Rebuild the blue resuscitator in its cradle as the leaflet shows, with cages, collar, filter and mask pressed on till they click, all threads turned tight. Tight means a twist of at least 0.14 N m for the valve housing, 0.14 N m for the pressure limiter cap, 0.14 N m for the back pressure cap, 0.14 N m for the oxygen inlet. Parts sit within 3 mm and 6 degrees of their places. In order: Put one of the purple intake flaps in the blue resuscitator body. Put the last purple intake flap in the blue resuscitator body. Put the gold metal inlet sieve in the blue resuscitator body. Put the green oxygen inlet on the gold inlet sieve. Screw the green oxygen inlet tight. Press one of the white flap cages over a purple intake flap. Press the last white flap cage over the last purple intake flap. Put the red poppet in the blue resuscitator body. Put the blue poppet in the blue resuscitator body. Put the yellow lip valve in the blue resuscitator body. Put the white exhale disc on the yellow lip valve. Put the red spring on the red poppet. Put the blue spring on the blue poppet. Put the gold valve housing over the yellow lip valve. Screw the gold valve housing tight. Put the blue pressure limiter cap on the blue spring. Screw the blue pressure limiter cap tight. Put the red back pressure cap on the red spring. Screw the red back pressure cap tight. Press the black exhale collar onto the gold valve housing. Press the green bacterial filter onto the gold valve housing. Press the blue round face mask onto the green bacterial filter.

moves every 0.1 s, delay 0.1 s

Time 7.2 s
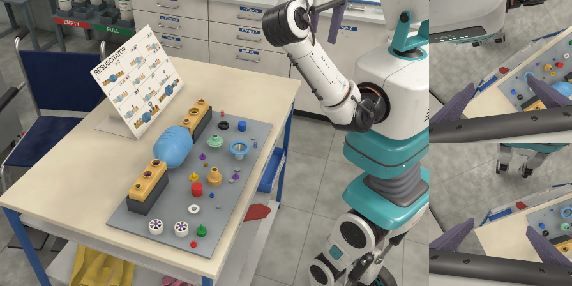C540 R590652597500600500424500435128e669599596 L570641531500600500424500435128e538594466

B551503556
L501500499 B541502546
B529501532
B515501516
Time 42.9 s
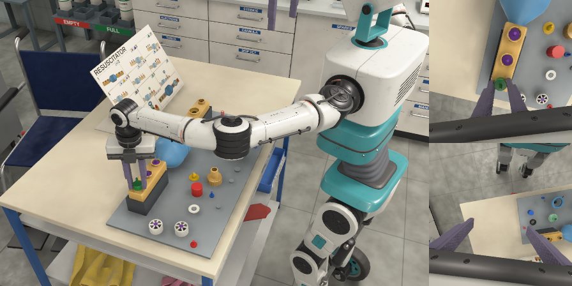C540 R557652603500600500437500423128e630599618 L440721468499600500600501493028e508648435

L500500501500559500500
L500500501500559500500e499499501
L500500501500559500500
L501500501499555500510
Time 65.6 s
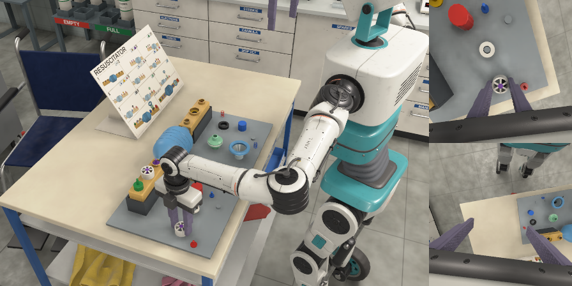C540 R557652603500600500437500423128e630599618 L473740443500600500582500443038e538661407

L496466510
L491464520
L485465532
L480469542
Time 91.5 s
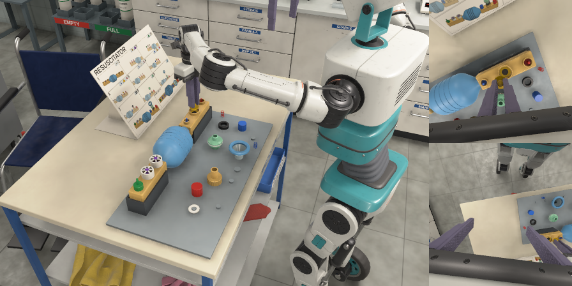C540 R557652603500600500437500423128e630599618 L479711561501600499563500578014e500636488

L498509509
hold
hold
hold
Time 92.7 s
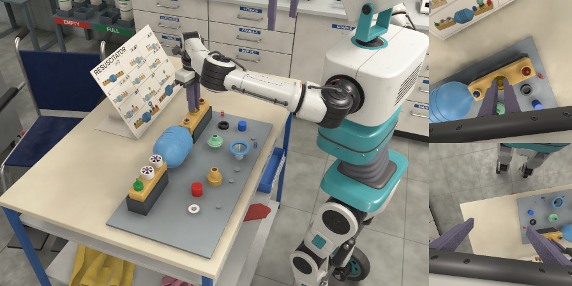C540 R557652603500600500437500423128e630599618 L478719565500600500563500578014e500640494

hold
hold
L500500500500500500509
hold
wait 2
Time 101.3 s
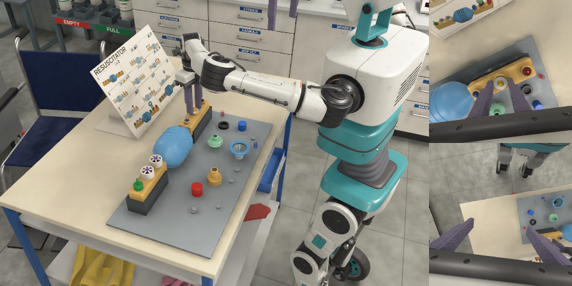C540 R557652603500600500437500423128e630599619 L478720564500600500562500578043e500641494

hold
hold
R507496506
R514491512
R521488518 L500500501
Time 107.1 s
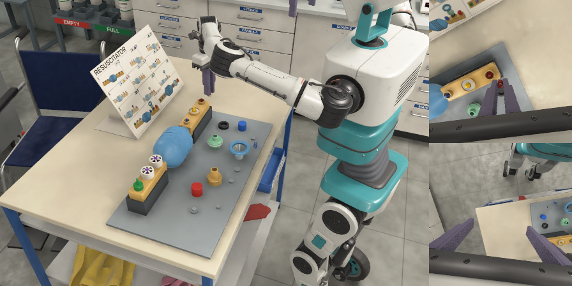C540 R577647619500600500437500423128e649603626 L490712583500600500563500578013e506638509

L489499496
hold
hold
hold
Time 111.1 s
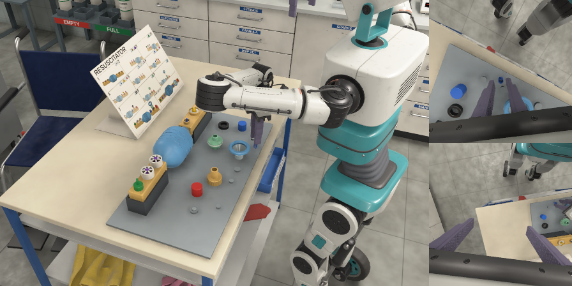C540 R577647619500600500437500423128e649603626 L534734539500600500526500403027e497645477

L501514500e499504503
L501514500
L500510500
L500505500
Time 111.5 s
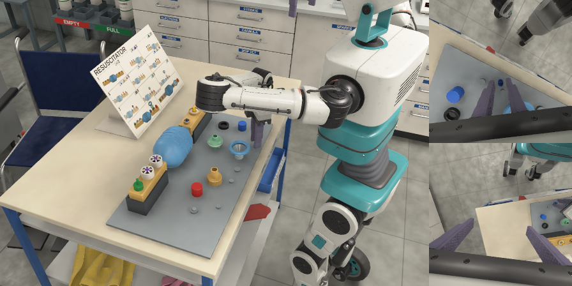C540 R577647619500600500437500423128e648603626 L534739538500600500526500403027e497647478

hold
hold
L500500500500500500483
hold
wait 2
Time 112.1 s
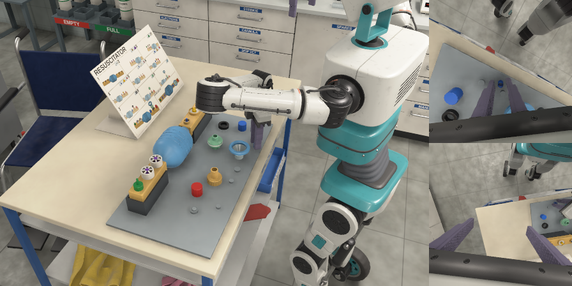C540 R577647619500600500437500423128e648603626 L534740538500600500526500403027e497648478

hold
hold
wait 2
L500487500
L498474501
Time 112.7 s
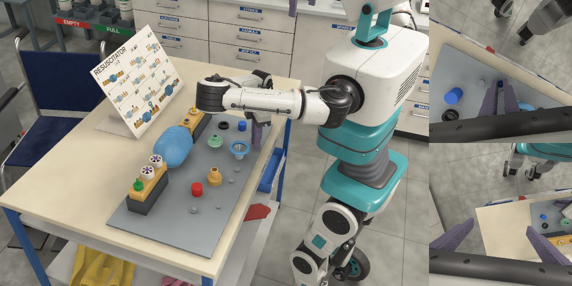C540 R577647619500600500437500423128e648603626 L534740538500600500526500403013e497648478

L487467502
L473466504
L458469506
L447474507e503489488
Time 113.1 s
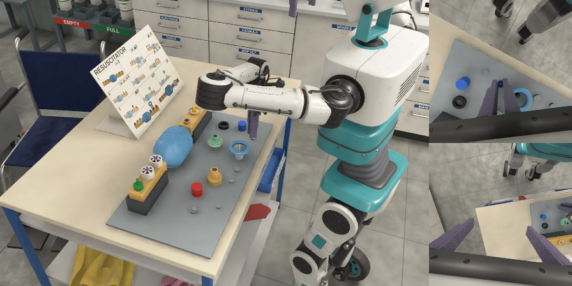C540 R577647619500600500437500423128e649603626 L528727540500600500526500403013e498642473

L442479508
L440483509
L439486508
L440488508
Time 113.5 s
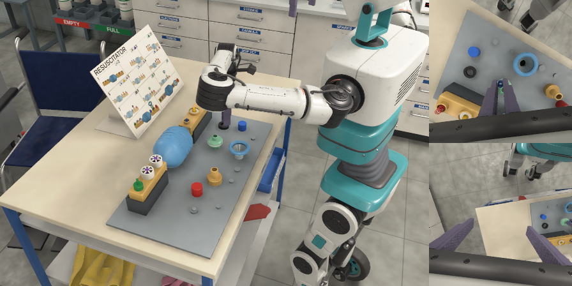C540 R577647619500600500437500423128e649603626 L504717544501600500526500404013e498639469

L444491508
L450493508
L460495506
L473497504
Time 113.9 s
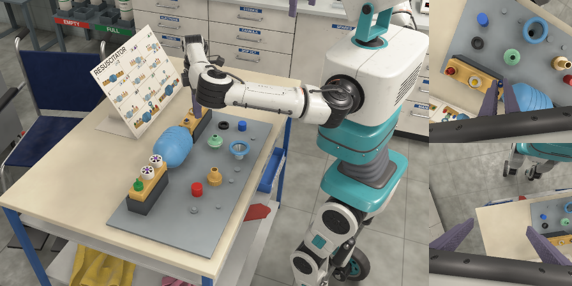C540 R577647619500600500437500423128e649603626 L480712547501600500526500404013e498640475

L486499502
hold
L500500501
hold
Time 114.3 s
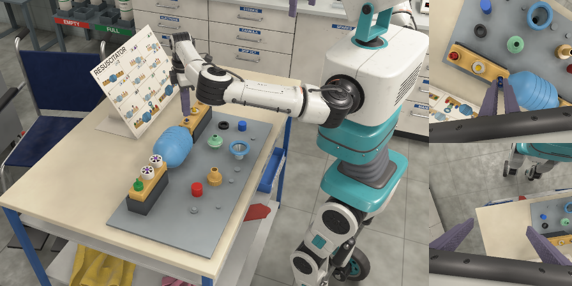C540 R577647619500600500437500423128e649603626 L472712549501600500526500403013e498640478

hold
hold
L500505500
L500509501
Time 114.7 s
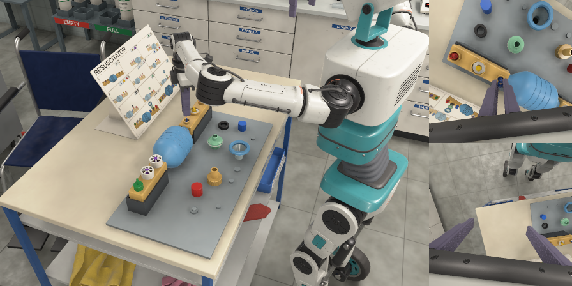C540 R577647619500600500437500423128e649603626 L472712549500600500526500403013e498640478

L500511500
L500511500e500501500
L500511500
L500510500
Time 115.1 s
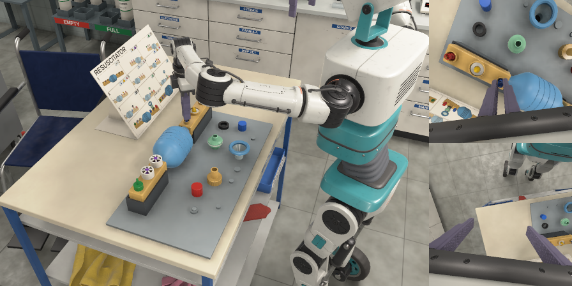C540 R577647619500600500437500423128e649603626 L472717549500600500526500403013e498642478

hold
L500502500
hold
hold
L500500500500500500510
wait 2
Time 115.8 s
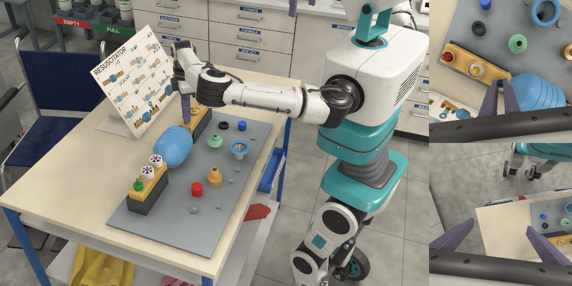C540 R577647619500600500437500423128e649603626 L472719549500600500526500403013e497643479

hold
hold
hold
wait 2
L500487500
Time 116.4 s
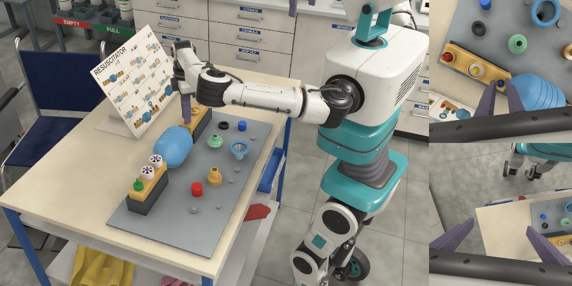C540 R577647619500600500437500423128e649603626 L472719549500600500526500403023e497643479

L501475498500498500500
L507472486500487500500
L514477471500474500540
L520490458500463500540
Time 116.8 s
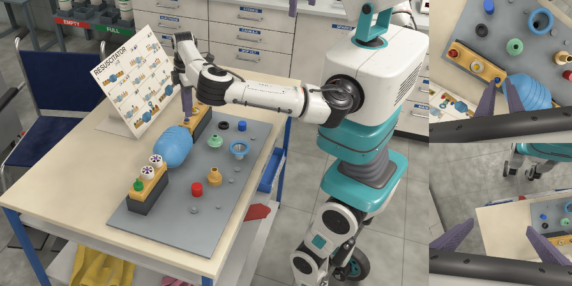C540 R577648619500600500437500423128e649603626 L474709545500600500539500408023e498639475

L525503449500456499540e509499447
L527512446500452499540
L527516447500451499525
L526521448499452499500
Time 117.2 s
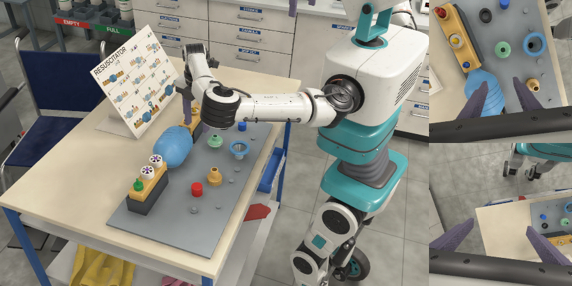C540 R577647619500600500437500423128e649603626 L484711523499600501588501452064e501639452

L525523449499452499500
L523525454500451499500
L520525462500453499500
L514523473499461499500
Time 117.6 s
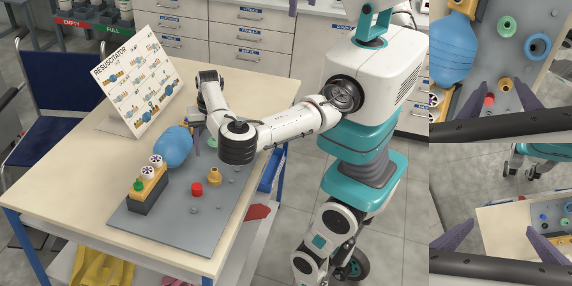C540 R577647619500600500437500423128e649603626 L494721502500600501597500523064e511648430

L508519484499471500500
L503510493499484500500
L501503498
L500500500500499500500
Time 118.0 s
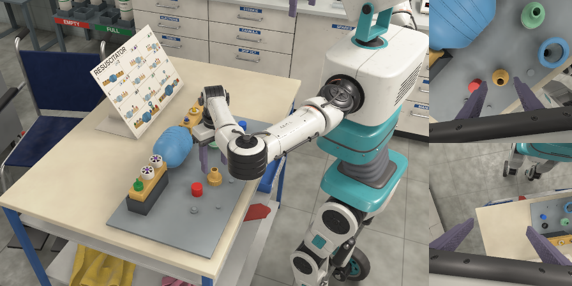C540 R577647619500600500436500423128e649603626 L497727495500600500583500556064e516652423

hold
hold
L500510500
L500521501
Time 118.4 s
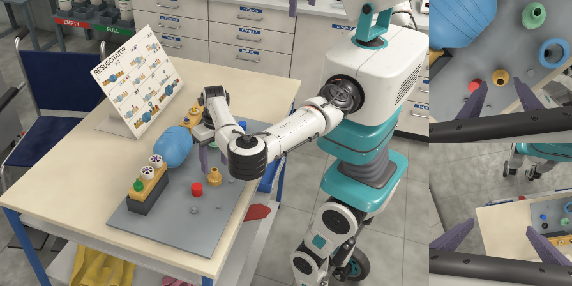C540 R577647619500600500437500423128e649603626 L497728496500600500582500557064e516652423

L500525501
L500524500
L500519500
L500513500
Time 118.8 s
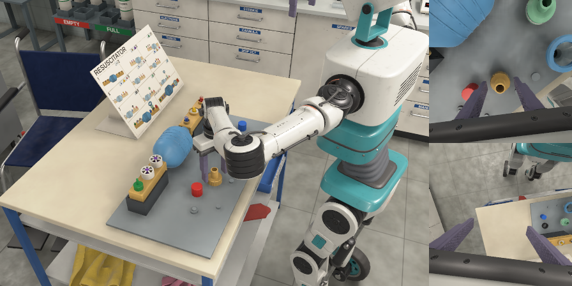C540 R577647619500600500437500423128e649603626 L497738496500600500583500556064e515653425

L500507500
hold
hold
L500500500500500500481
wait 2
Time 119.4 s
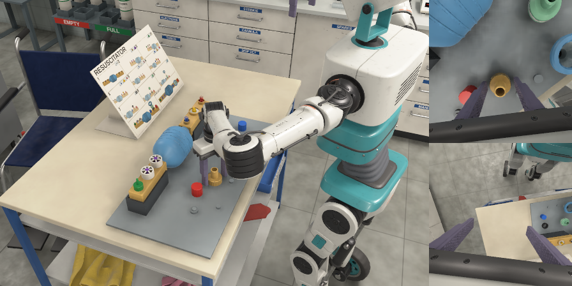C540 R577647619500600500437500423128e649603626 L497741496500600500583500556064e515654425

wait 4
L500500500500500500494
hold
hold
L500487500
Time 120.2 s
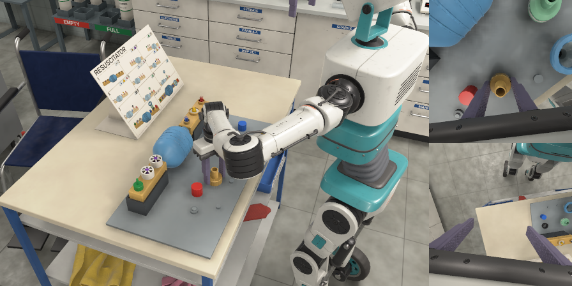C540 R577647619500600500437500423128e649603626 L497741496500600500583500556050e515654425

L499474502500498500500
L497467512500489500500e495490507
L493465524500477500500e485484520
L488468537500467500500e477479533
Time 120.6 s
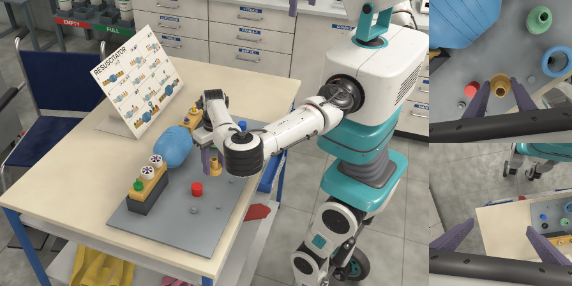C540 R577647619500600500437500423128e649602626 L496729499500600500575500566050e514652426

L485472547500460499500e474476543
L484476553500458500500
L484479555500457500500
L484483555501457500500
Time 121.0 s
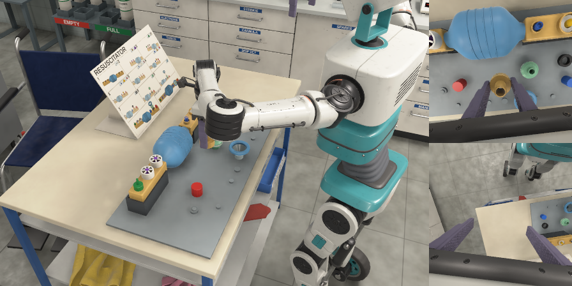C540 R577647619500600500437500423128e649603626 L490718520500600499525501597050e504642444

L483485556501457501500
L483488556500456501500
L483490556500456501500e497490558
L484494553501457501500e501493555
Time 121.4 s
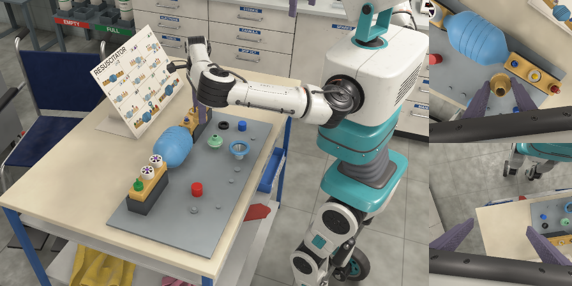C540 R577647619500600500437500423128e649603626 L484711545501600499460501592050e499636469

L486498547501459501500e504497549
L489504534501465501500
L492508521501473501500
L496507509500485501500
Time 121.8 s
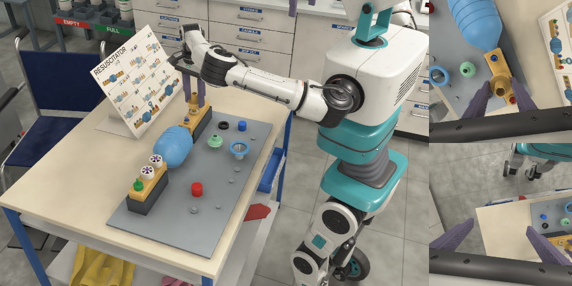C540 R577647619500600500437500423128e649602626 L479711563501600500417501556050e501635491

hold
hold
L499500500
hold
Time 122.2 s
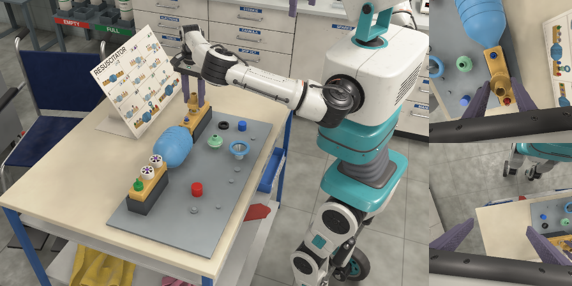C540 R577647619500600500437500423128e649602626 L478712565500600500413500549050e501635494

hold
L500505500
L500509500
L500511499
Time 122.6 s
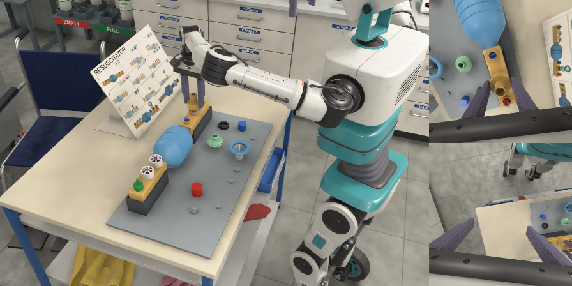C540 R577647619500600500437500423128e649602626 L478714565500600500413500549050e501636494

L500510500
L500510500
L500510500501504500500
L500507500500524500500
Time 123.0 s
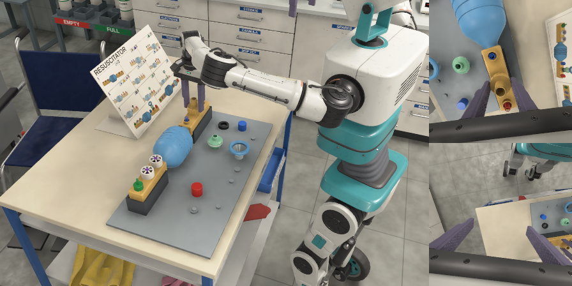C540 R577647619500600500437500423128e649602626 L478718565500600500413500549050e501638494

L500502500500546500500
L500502500500556500500
L500502500500558500500
L500502500500559500500
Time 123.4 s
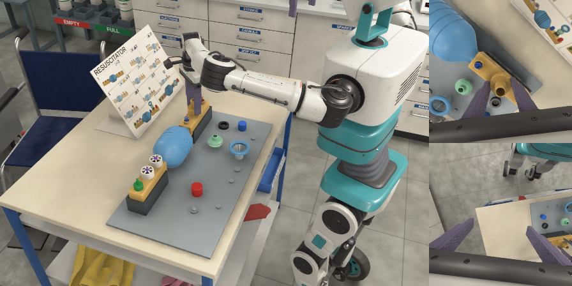C540 R577647619500600500437500423128e649602626 L478719565500600500462500593050e500640494

L500502500500559500500
L500502500500558500500
L500502500500558500500e500501499
L500502500500559500500
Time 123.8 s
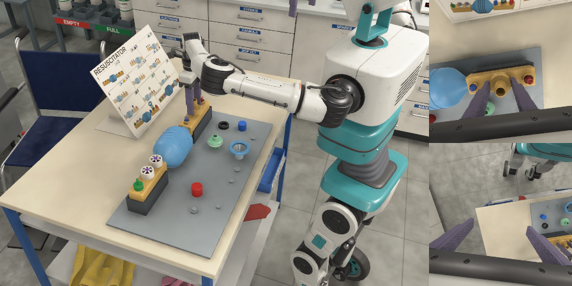C540 R577647619500600500436500423128e649602626 L478719565500600500547500588050e499643493

L500502500500559500500
L500502500500558500500
L500502500500558500500
L500502500500559500500
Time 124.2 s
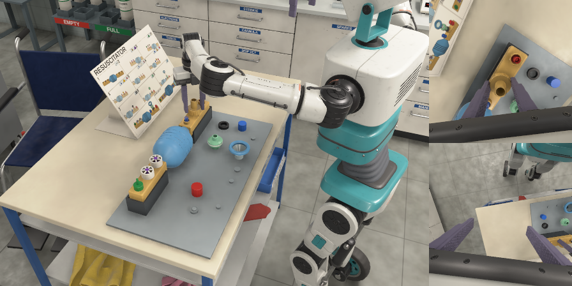C540 R577647619500600500437500423128e649603626 L478719565500600500598500520050e499644493

L500502500500559500500
L500502500500559500500
L500502500500558500500
L500502500500558500500e500500500
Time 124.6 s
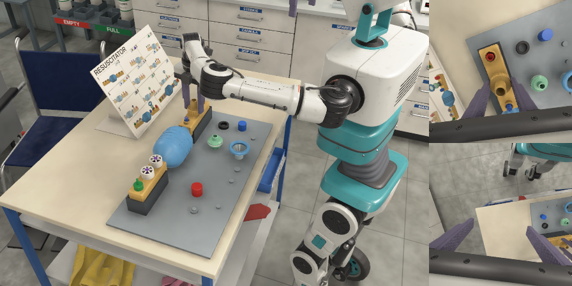C540 R577647619500600500437500423128e649603626 L478719565500600500578500437050e499646492

L500502500500559500500
L500502500500559500500
L500502500500558500500
L500502500500558500500
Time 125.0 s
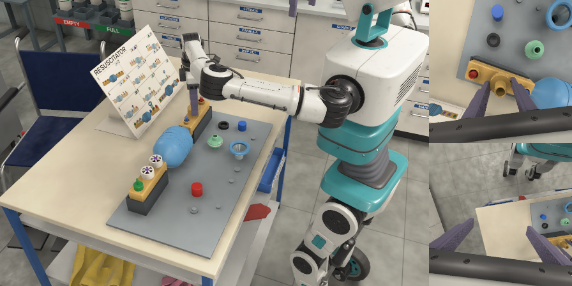C540 R577647619500600500437500423128e649603626 L478719565500600500502500400050e499646492

L500502500500555500510
L500502500500535500508
L500502500500510500500
L500502500500479500500
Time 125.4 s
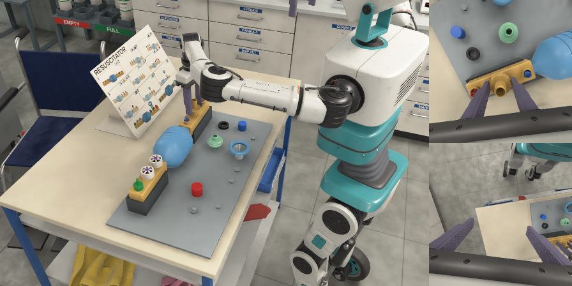C540 R577647619500600500437500423128e649603626 L478720565500600500443500418059e499648492

L500500500500454500500
L500499500500444500500e501493500
L500500500500442500500
L500499500500441500500
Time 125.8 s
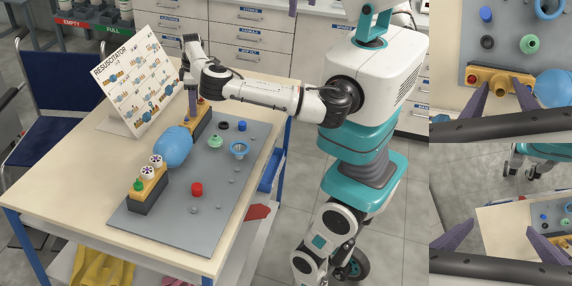C540 R577647619500600500436500423128e648603626 L478720565500600500506500400058e499647493

L500500500500441500500
L499500500500441500500
L500500500500441500500
L500500500500441500500
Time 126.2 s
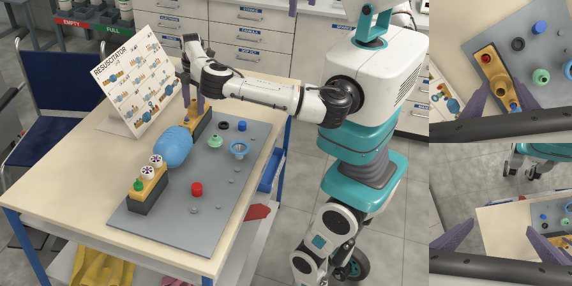C540 R577647619500600500437500423128e648603626 L478720565500600500582500442058e499646493

L500500500500442500500
L500500500500442500500
L500500500500441500500e501493501
L500500500500441500500
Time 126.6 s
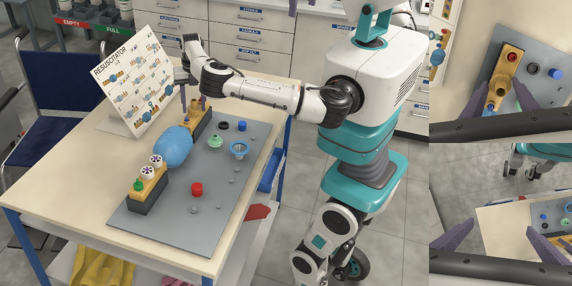C540 R577647619500600500437500423128e648603626 L478720565500600500596500526058e499645493

L500500500500441500500
L500500501500442500500
L500500501500442501500
L500500500500441501500
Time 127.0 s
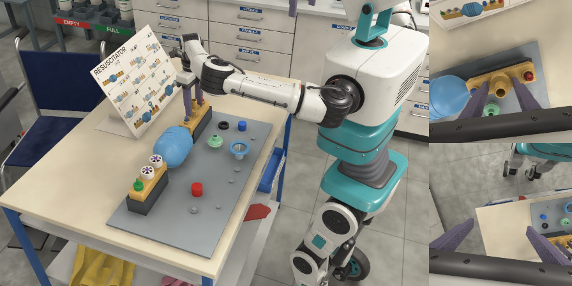C540 R577647619500600500437500423128e649603626 L478720565500600500540500592058e499643493

L500500499500441500500
L500500500500441499500e502493501
L500500500500441500500
L500499500500442500500
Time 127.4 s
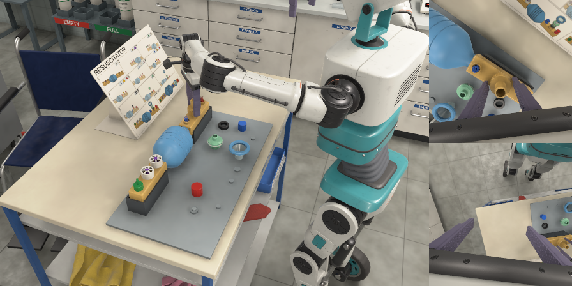C540 R577647619500600500437500423128e649603626 L478720565500600500454500589058e500641494

L501500500500446500487
L500500500500465500500
L500500500500486500500
hold
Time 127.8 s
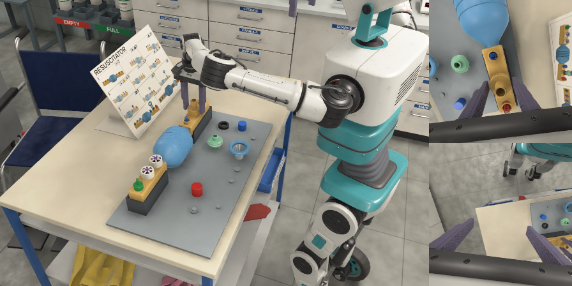C540 R577647619500600500437500423128e649603626 L478720565500600500410500544049e500639494

L500500500500499500500
hold
hold
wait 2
L500500500500525500500
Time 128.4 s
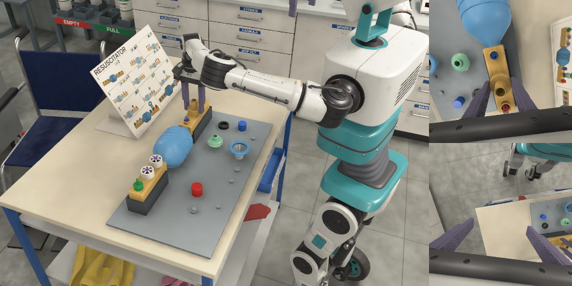C540 R577647619500600500437500423128e649603626 L478720565500600500409500542049e500639494

L500500500500550500500
L499500500500558500500
L499500500500559500500
L500500500500559500500
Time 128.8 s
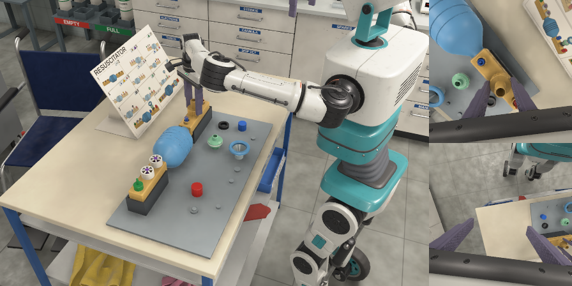C540 R577647619500600500437500423128e649603626 L478720565500600500448500585049e500641494

L500500500500559500500
L500500500500559500500e500501500
L500500500500559500500
L500500500500559500500
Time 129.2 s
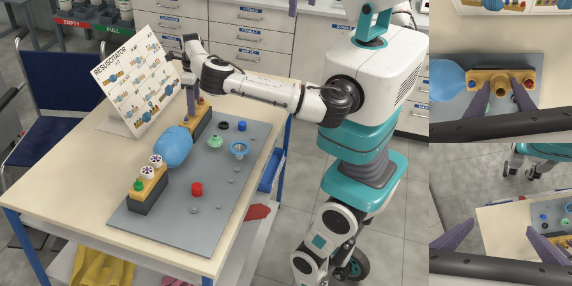C540 R577647619500600500437500423128e649603626 L478720565500600500534500594049e499642493

L500500500500559500500
L500500500500559500500
L500500500500559500500
L501500500500559500500
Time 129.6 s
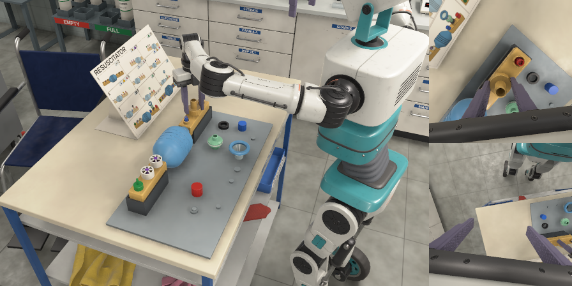C540 R577647619500600500437500423128e649603626 L478720565500600500594500533049e499644493

L501500500500559500500
L500500500500559500500e500500500
L500500500500559500500
L500500500500559500500
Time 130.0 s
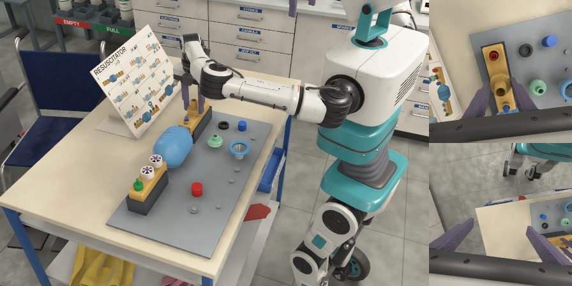C540 R577647619500600500437500423128e649603626 L478720565500600500585500447049e499646493

L500500500500559500500
L500500500500559500500
L500500500500559500500
L500500500500559500500
